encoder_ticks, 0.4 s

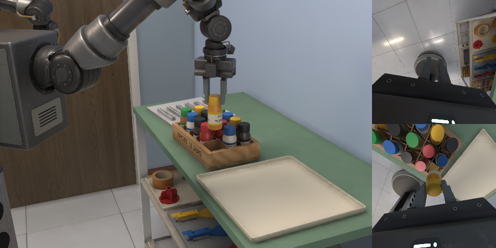R joints -4 132 -12 120 -54 29 127, 343 -540 991, 0 0 -100, -2 -100 0, 36. L joints 116 21 -115 102 -70 21 0, 526 168 931, 0 0 -100, 19 -98 0, 16. Torso joints 640. Base. Camera -790 -868 1375, 87 32 -36, 34 -94 -2
2007,3555,1909,3409,1438,2374,3489,36,3372,2283,738,3207,1253,2284,2053,16,640,0,0,2048

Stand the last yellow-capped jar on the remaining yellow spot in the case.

1950,3498,1907,3429,1460,2283,3505,31,3372,2283,738,3207,1253,2284,2053,16,640,0,0,2048
